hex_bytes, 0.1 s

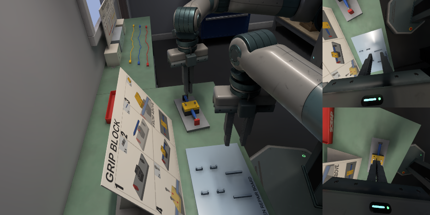R 58 477 670, 0 100 0, 97 0 23, 3. L 158 456 392, 0 100 0, 100 0 -7, 30. Base. Camera 597, -6 64 77, 100 9 0

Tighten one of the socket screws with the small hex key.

7FB8087F77F27FA582FF0800800800800800800C39800800800
